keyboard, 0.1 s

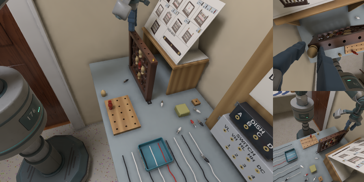R -11 397 815, 0 100 -1, -19 -1 -98, 40. Camera 690, 3 74 67, 100 -4 0

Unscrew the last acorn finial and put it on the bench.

> a3 w2 e12
